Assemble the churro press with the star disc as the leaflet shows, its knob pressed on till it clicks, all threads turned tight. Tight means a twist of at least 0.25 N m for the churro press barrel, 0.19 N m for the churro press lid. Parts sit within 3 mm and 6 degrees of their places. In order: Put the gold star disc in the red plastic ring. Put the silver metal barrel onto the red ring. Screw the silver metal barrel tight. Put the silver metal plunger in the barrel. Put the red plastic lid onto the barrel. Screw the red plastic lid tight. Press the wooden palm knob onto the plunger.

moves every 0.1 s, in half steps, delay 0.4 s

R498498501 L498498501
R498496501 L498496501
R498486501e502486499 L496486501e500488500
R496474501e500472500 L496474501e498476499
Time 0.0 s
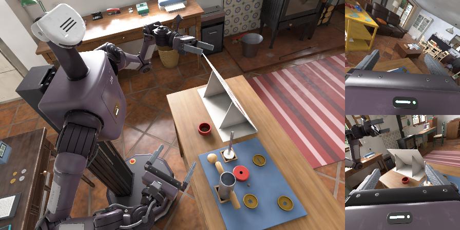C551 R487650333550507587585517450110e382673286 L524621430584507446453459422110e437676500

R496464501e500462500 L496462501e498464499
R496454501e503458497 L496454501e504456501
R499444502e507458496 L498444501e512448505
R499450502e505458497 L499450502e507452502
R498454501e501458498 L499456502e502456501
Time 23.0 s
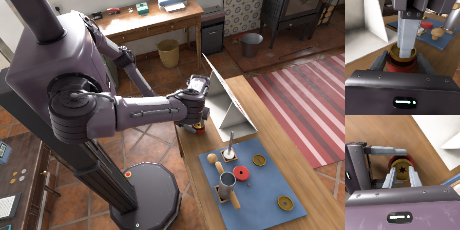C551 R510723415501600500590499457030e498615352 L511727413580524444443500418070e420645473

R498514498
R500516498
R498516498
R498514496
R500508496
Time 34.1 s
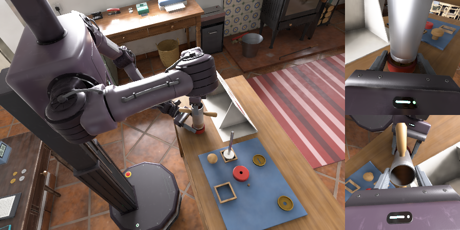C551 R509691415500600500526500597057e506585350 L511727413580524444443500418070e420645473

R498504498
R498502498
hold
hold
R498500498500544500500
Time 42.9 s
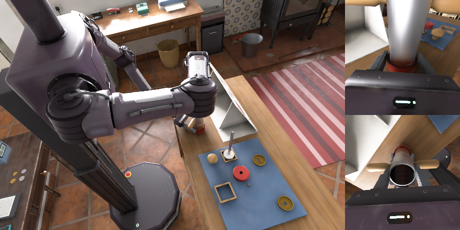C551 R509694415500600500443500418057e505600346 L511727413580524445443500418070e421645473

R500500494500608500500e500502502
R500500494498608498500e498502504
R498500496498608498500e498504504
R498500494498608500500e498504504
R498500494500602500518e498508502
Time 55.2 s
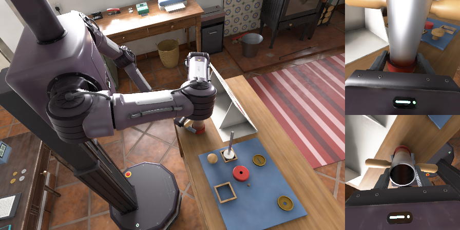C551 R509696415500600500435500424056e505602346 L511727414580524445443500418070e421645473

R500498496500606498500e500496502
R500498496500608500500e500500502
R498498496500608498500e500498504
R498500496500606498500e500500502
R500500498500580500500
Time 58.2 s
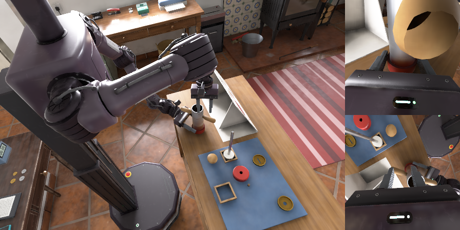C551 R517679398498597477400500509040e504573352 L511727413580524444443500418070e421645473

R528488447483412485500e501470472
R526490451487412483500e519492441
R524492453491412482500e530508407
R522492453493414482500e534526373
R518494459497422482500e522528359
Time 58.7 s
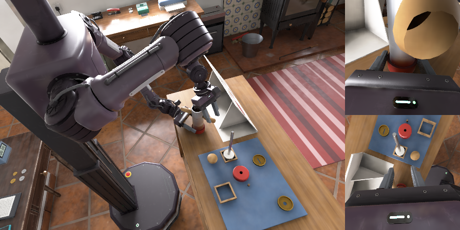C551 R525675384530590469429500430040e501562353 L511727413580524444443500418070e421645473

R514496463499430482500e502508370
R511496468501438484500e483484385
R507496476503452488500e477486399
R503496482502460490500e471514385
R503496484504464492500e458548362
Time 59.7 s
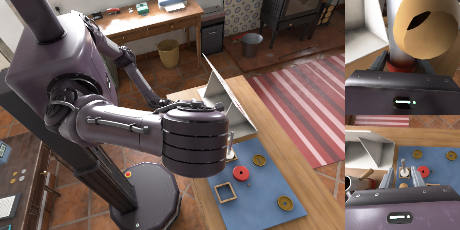C551 R533673366561575527540500409040e500566292 L511727414580524444443500418070e421645473

R509508488510452490500e460530466
R514520503506462494500e500522498
R515524517504478498500e521518515 Le502502502
R513520523e523516519
hold
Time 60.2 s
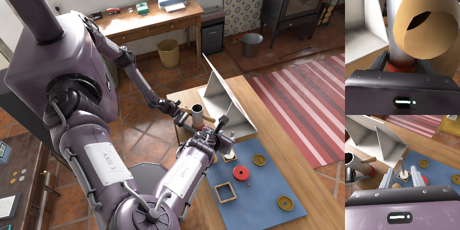C551 R534673360548567556576500435040e478581264 L511727413580524445443500418070e421645473

R498502504
R498498500
hold
hold
hold
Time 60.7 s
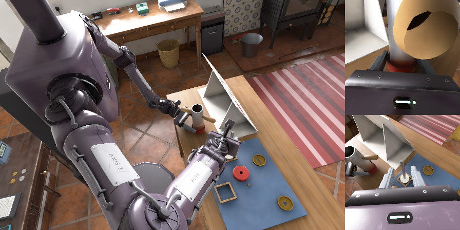C551 R538678363541564564584500446040e480586266 L511727413580524444443500418070e421645473

R498500502
R498500504
hold
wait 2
R504506508
R509512516e517514515
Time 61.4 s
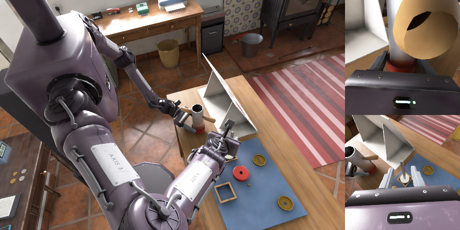C551 R538678363541564564584500446040e481586266 L511727413580524444443500418070e421645473

R511516523e519520517
R509520520e519522519
R511518521e517526519
R511518521500500498460e515524517
R509516518e517518519
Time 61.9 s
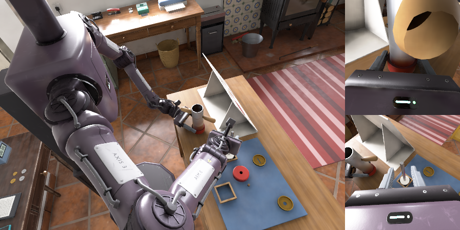C551 R540680366541564564584500446040e483587268 L511727413580524445443500418070e421645473

R505512516
R504506508
hold
hold
hold
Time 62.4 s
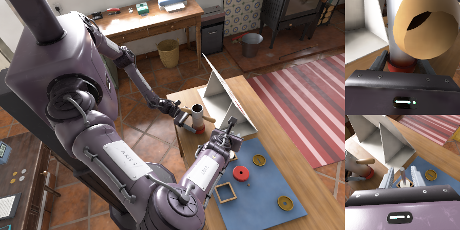C551 R543685371542564564584500446035e487593272 L511727413580524444443500418070e421645473

hold
R498482500
R496462502498498500500
R492442510500496500500
R487430521500492500500
R480422539500484500500
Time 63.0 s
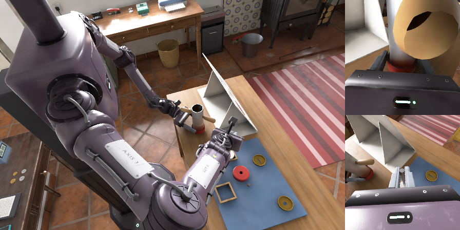C551 R543685372541564564584500446010e488594273 L511727413580524444443500418070e421645473

R473418555500478500500
R469416561500476500500
R465418564500474500500
R459422566502474500500e523470523
R457426566502472498500e527466529
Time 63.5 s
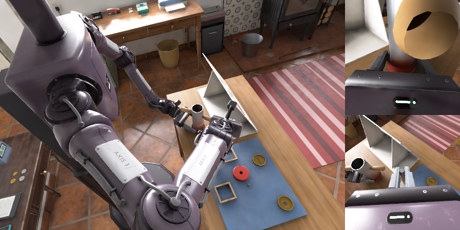C551 R540668378535565568589500454010e486589270 L511727413580524444443500418070e421645473

R449430568500470498500
R443436569500472500500
R435448571500470500500
R431458571502470500500
R439470561502474500500
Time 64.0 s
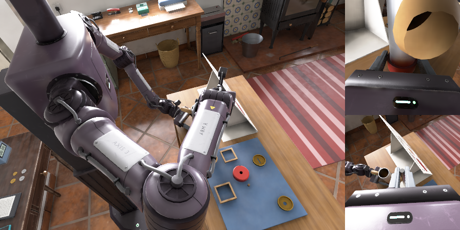C551 R530646396517564575598499478010e491581275 L511727413580524444443500418070e421645473

R448486548500480500500
R465504528500486500500
R481520515500492500500
R492526506
R496524500
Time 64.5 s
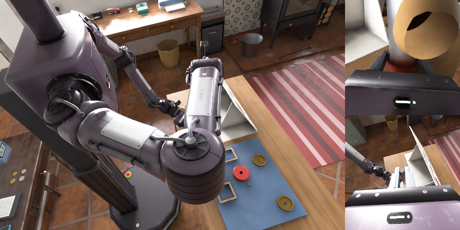C551 R513635414497564577600500504010e499576287 L511727413580524444443500418070e421645473

R496514498
hold
hold
R498502500e502496504
R500508500e502498504
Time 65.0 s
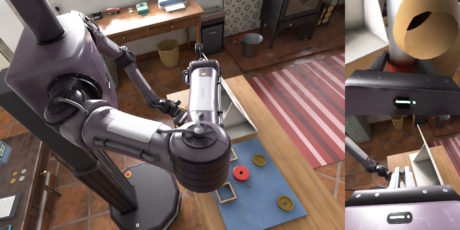C551 R509641417493565576600500509010e502577292 L511727413580524444443500418070e421645473

R500510500e502504502
R498510500e504506504
R498510500e504504506
R498512498
R498508498
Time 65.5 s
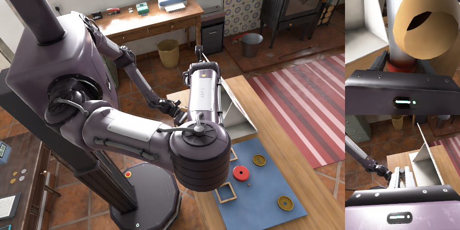C551 R509643417493565576600500509010e502577292 L511727413580524444443500418070e421645473

hold
hold
R498514500
R498534500
R498556498
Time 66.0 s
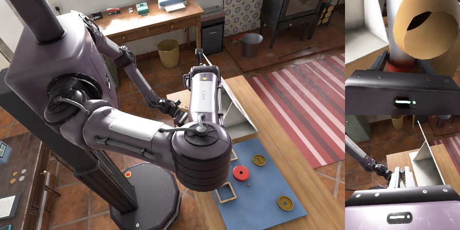C551 R509645417493564576600500509010e502579293 L511727413580524444443500418070e421645473

R498570498
R498578500
R498580498
R498580498e507534522
R498578498
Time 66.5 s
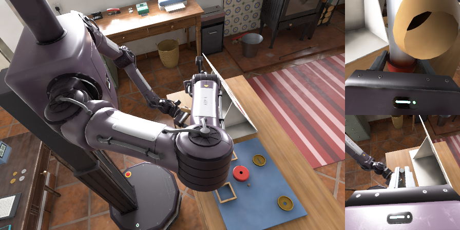C551 R509655417493564576600500509010e503582294 L511727413580524444443500418070e421645473

R498564498
R498546498
R498532498
R498524500
R498518500
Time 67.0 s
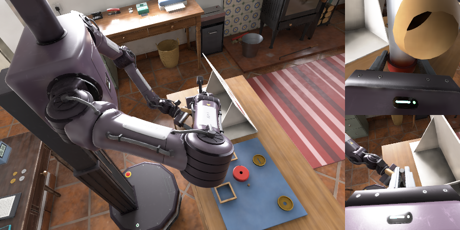C551 R509677417493564576600500509010e504593299 L511727413580524444443500418070e421645473

R498514500
R498508498
hold
hold
hold
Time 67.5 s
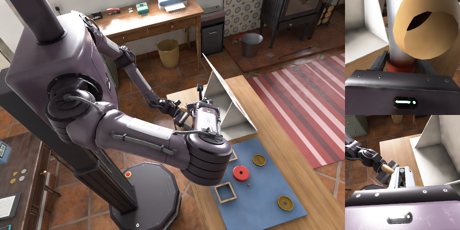C551 R509685417493565576600500509010e505598302 L511727413580524444443500418070e421645473

R498500500500500500523
hold
hold
R498500500
hold
hold
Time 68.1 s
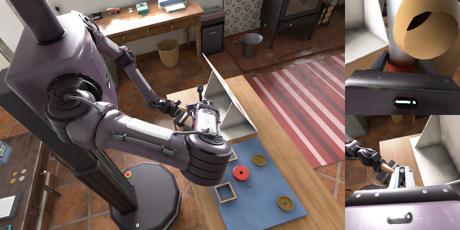C551 R509686417493564576600500509011e504599302 L511727413580524444443500418070e421645473

R498490496
R499474488
R505460476498500500500
R512452462494500500500
R527464445486500497540
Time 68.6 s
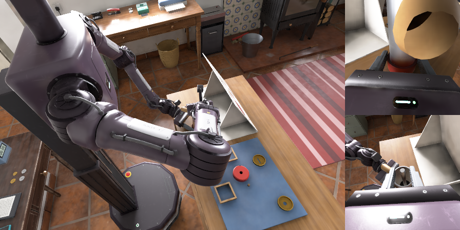C551 R509686417493564576600500509033e504599302 L511727413580524444443500418070e421645473

R547490428474502497540
R560512419466502498540
R566524415462502498540e507460512
R566532413460504498536e511468521
R562538411462504496500e511474525
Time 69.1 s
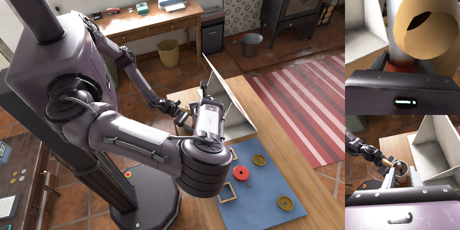C551 R514676407494570571600499508033e503591294 L511727413580524444443500418070e421645473

R556544410464502496500e511486531
R552548412466502498500e513498529
R548554412468502499500e511518523
R542558414470502499500e511526525
R536562416470502499500e511530531
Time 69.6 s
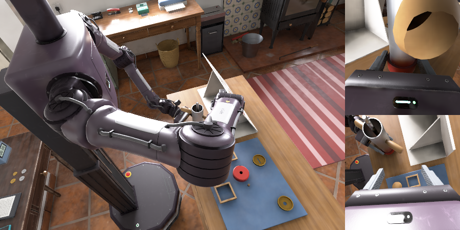C551 R532685383498590543600500506089e504582295 L511727413580524444443500418070e421645472

R536562418472502497500e511536531
R532560423476502499500e507542528
R527556433478502499500e506538534
R520552449484502497500e503542526
R511546472490502498500e499542522
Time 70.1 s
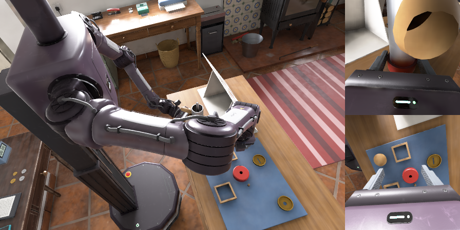C551 R544701359499599515600500504089e506585302 L511727413580524444443500418070e421645473

R503542486
R500534496
R498524500
hold
R498500500
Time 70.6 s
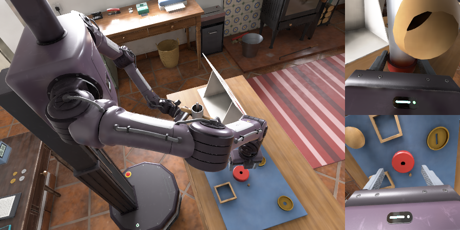C551 R550716345500600500600500502089e507596308 L511727413580524444443500418070e421645473

hold
hold
R500512500
R500526500
R498532500
R500532500500498500460
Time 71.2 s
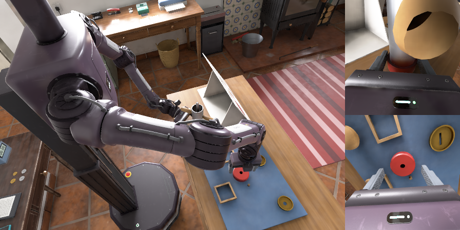C551 R551720345500600500600500502089e506600310 L511727413580524444443500418070e421645473

R498530500500500500460
R498524500500500500460
R498514500
R498502500500500498460
R498500500500500498490
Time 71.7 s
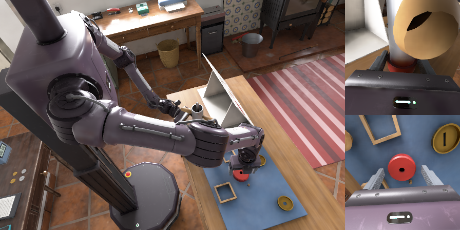C551 R551727345500600500600500503089e506605314 L511727413580524444443500418070e421645473

R498500500500500500490
R498500500500500500490
hold
hold
hold
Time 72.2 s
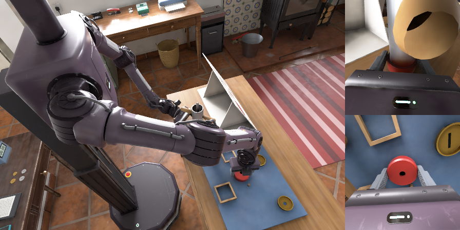C551 R551730345500600500600500503068e505608316 L511727413580524444443500418070e421645473

hold
R498482500
R496464500
R490442506500494500500
R479430513500486500500
R465420526500474500500
R452418536498466502500
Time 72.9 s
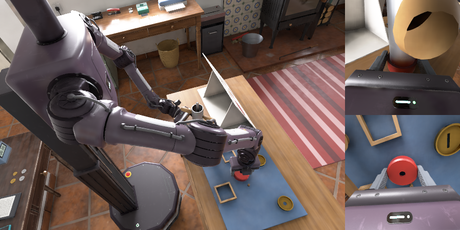C551 R551728345500600500600500503068e506607315 L511727413580524444443500418070e421645473

R446418540498462502500
R444420541500458502500
R444420545500458500500
R446422550500458500500
R449424556500456502500
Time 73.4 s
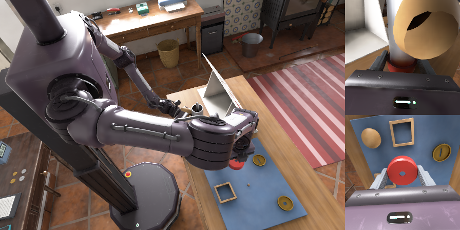C551 R543708352501600500597499524068e507592307 L511727413580524444443500418070e421645473

R451428564500454502500
R457434572500452500500
R462442578500452500500
R472450589500452502500
R478460593498452502500
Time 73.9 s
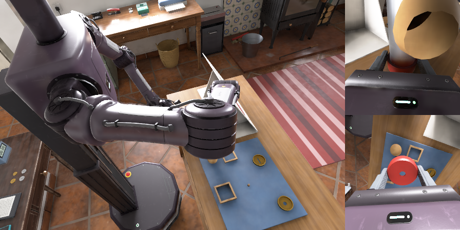C551 R528686366501600500579499562068e507578306 L511727413580524444443500418070e421645473

R480468591500456500500e498476588
R482474583500462500500
R483490565502472500500
R482508547502484500500
R485518531
